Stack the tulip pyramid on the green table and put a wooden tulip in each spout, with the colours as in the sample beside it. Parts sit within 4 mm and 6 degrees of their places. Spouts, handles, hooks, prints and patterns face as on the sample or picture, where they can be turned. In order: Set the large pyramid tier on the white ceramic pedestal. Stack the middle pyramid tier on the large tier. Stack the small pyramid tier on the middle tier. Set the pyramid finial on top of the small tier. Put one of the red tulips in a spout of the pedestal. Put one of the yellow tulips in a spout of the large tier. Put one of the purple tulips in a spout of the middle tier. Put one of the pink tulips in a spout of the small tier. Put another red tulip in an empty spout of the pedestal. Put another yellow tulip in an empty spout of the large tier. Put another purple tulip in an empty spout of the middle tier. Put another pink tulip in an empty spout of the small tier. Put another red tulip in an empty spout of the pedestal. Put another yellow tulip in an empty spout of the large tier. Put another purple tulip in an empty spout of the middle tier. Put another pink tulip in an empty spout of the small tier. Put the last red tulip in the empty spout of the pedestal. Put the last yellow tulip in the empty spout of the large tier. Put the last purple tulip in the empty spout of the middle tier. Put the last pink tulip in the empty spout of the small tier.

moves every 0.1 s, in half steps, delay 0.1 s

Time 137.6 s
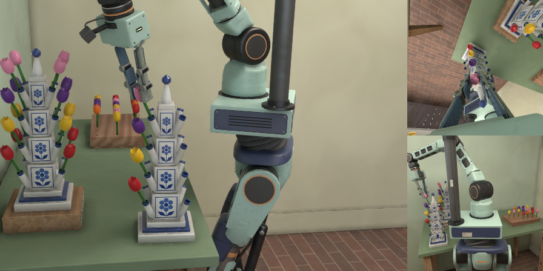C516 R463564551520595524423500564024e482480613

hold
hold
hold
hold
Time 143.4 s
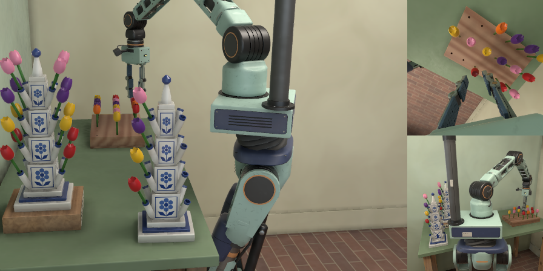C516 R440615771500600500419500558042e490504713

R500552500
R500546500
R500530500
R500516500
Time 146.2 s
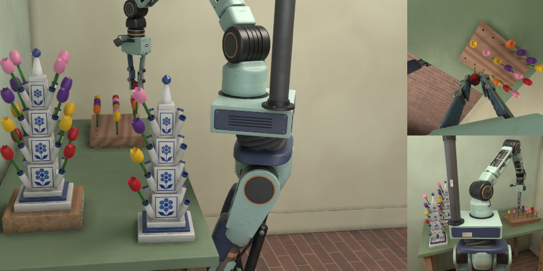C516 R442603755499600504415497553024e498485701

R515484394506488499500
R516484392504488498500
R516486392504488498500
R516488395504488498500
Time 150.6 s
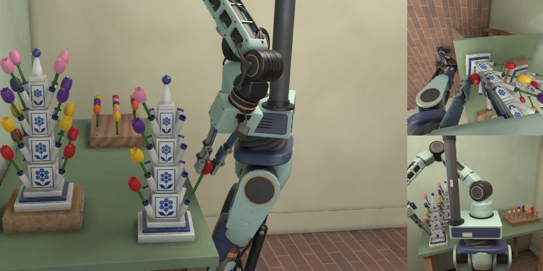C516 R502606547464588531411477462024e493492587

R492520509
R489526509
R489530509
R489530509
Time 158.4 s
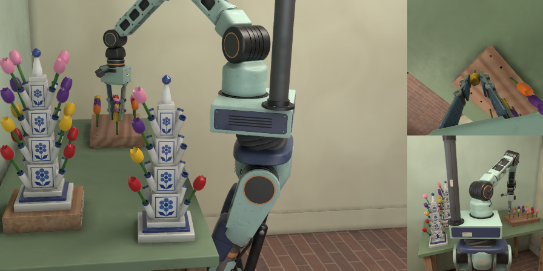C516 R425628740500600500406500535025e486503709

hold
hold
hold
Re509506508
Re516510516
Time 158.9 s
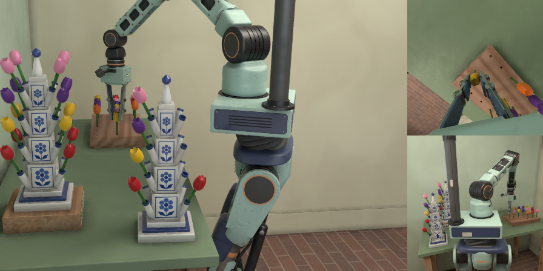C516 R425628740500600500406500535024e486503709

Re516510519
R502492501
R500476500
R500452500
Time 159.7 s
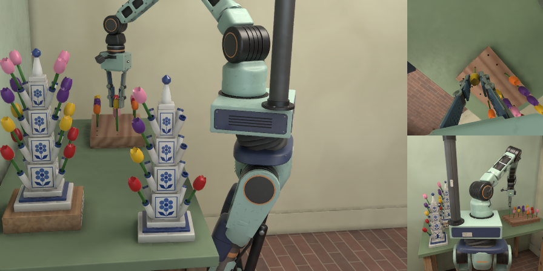C516 R425613739499600500406499535024e493496708

R525452418504490501500
R530466407506488499500
R532474401507486500500
R532480401507486500500
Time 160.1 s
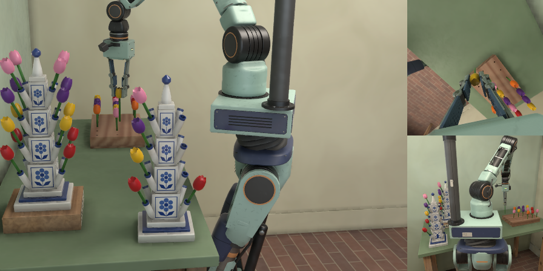C516 R429602725498600504404497529024e499481696

R532484401506488499500
R531484398506488499500
R531484398506486499500
R531484398506486499500
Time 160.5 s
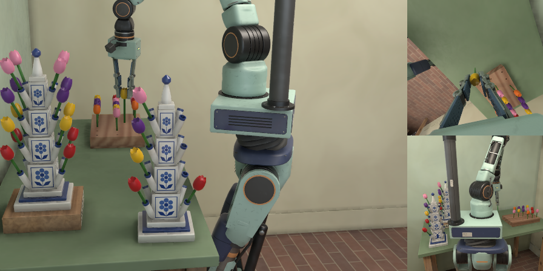C516 R437598700497599511402495518024e504470680

R530486399506486499500
R532488401507488497500
R531488398508488498500
R533486399508486498500
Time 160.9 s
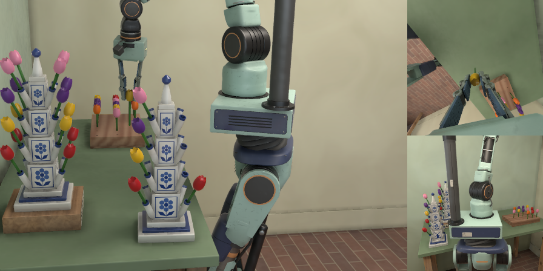C516 R444594678496599516400494507024e509463664

R533486399506486499500
R532488401504488498500
R533488399507488497500
R535488400507488497500
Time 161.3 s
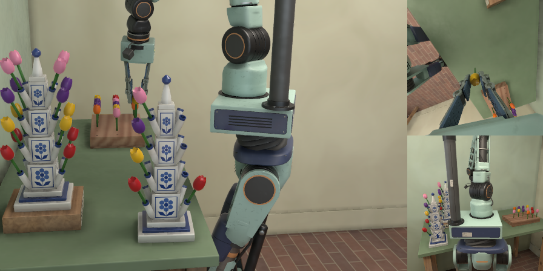C516 R451592659494597521400494498024e516460651

R537488400506486499500
R541490402506486499500
R545492402506488499500
R549492407506488499500
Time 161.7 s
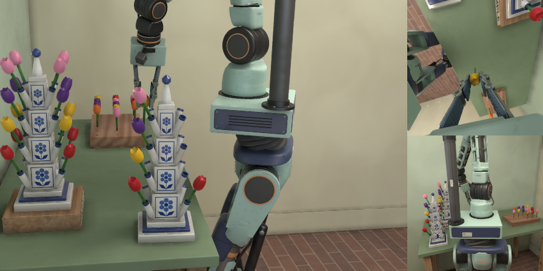C516 R459589637492596527401495487024e521459644

R557490410504486501500
R562490414503486499500
R567488417503486499500
R568484418503488502500e484502499
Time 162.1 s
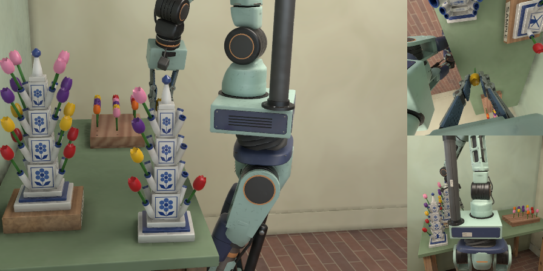C516 R473587615487594531403495476024e523459640

R573480422503488502500e476504500
R572478423502486501500e465506495
R570478422502486501500e447508485
R564480418501486503500e427516469
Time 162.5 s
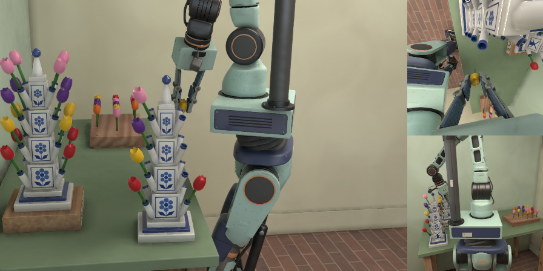C516 R489582598481593532406493466024e519459639

R553484413501486503500
R543490406502486504500
R531496398502486504500
R520500393502484504500
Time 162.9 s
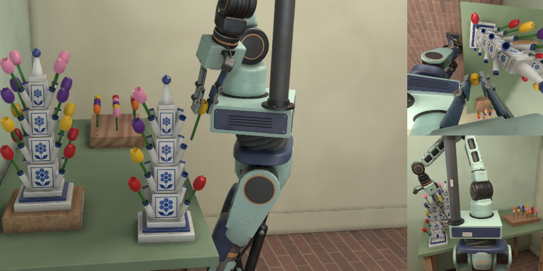C516 R501579580475591532411491456024e503464628

R512504394502484504500
R503514400503484507500
R493530411503484507500
R486540435502486504500e484550435
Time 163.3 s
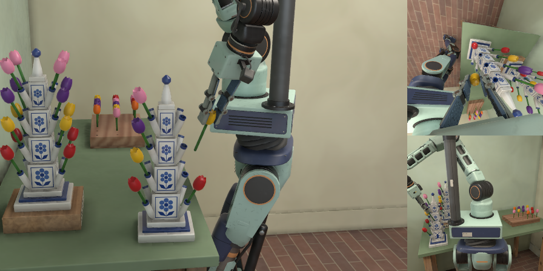C516 R504580557468589532417489446024e495476606

R484538470e484532467
R486528493497496501500e490514490
R494512501
hold
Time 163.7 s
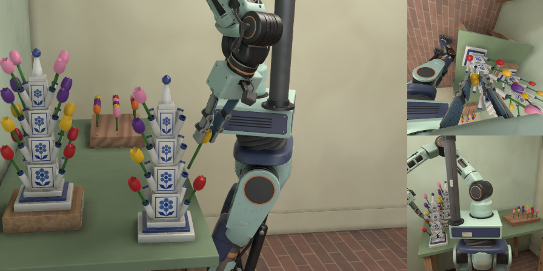C516 R501588548464588531420488441024e492484596

R500500500
hold
R499504502
R495510504
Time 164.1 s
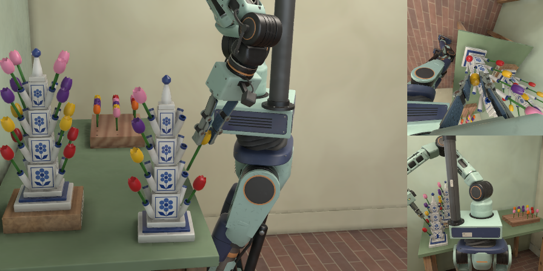C516 R501588548464588530421488440024e492484596

R491518506
R491520506
R490522508
R489528509
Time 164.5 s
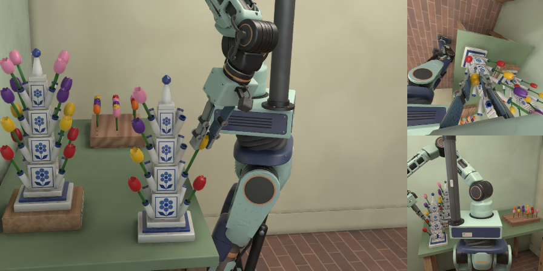C516 R499591549464588530421488440024e491485596

R489530509
R489528509500498500500
R492522509
R497512505
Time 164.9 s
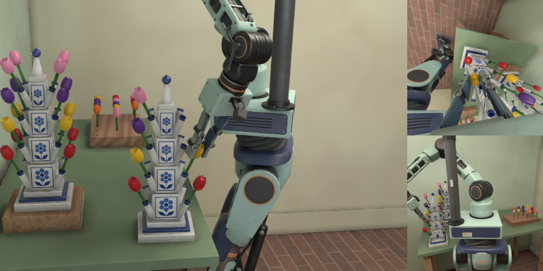C516 R497598551464588530421488440024e489487595

hold
hold
R500500500500500500517
hold
hold
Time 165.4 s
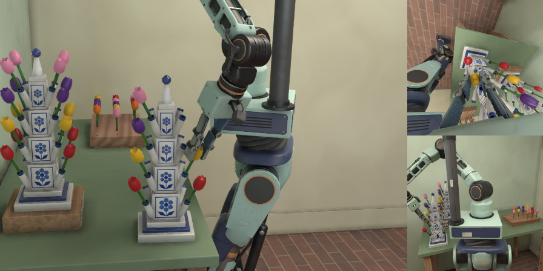C516 R496599552464588530421488440025e489487595

hold
hold
hold
R507482493
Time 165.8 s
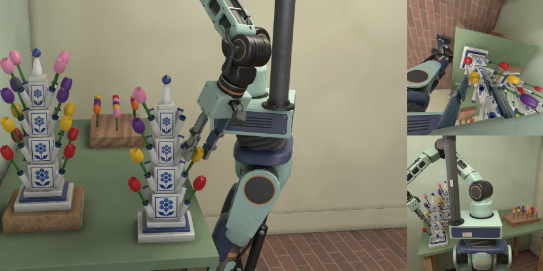C516 R496599552464588530421488440042e489487595

R515464489
R523448491500502500500
R525440503497506501500
R525446534496516502500e515462542
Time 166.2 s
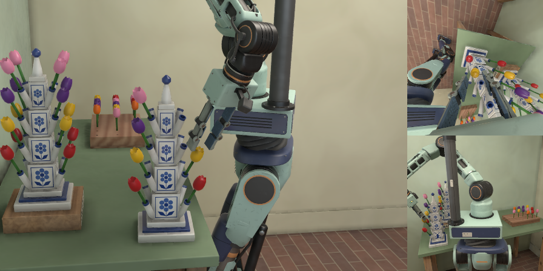C516 R500590550464589530420488441042e491484596

R521458568494526501500
R513472591492530502500
R506482604491534503500
R496490609493536503500
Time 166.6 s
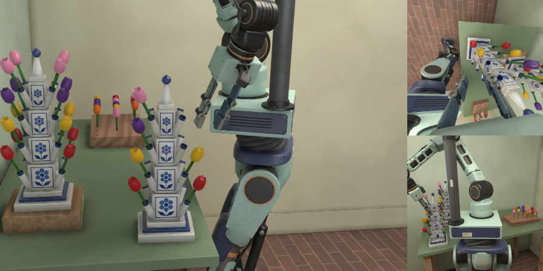C516 R504582566469590530411483457042e496473610

R484496605494536501500
R470502593494534501500
R457504584495532504500e552474565
R444508578495532504500e534484553
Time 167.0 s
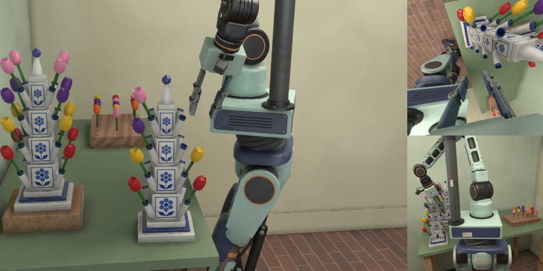C516 R499582588475591533404480483042e510462630

R434510571496530502500e533490537
R428512569498530503500e532494524
R424512572497532505500e523496516
R422510575495532507500e515496513
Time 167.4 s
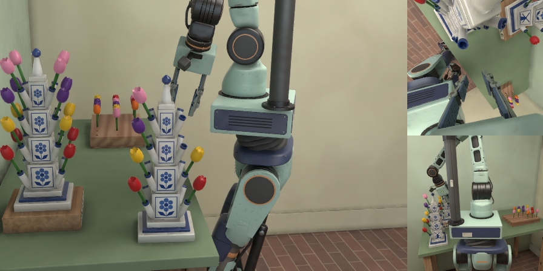C516 R487584601480592534403478504042e518460639

R423508576495532507500
R427508581495532507500
R429506585494530508500
R437502588494530508500
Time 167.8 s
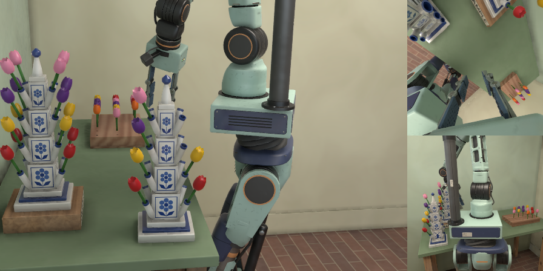C516 R468586620486593535408475531042e519459642

R442502591494532508500
R446504596493532510500
R452506598492530512500
R460506601494530513500
